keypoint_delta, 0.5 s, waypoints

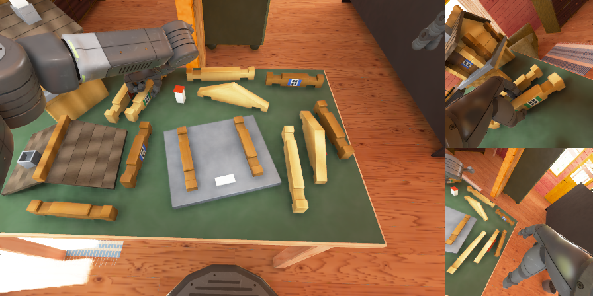R 268 162 219, 0 100 0, 2 0 100, 96, tips 15 -12 123, 24 105 124, 6 106 125, -10 40 67, -22 39 60. L -220 438 489, -16 99 5, 95 17 -28, 18, tips 15 -30 124, 23 -63 125, 6 -63 124, -10 -40 64, -21 -39 58. Base. Camera 458, 0 83 55, 100 0 0

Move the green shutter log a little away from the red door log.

R500500500t500500500i499500500m500500500r500500499l500500500 L508467501489498504517503496t502477492i499513496m500511496r500500494l501499495 B500500500
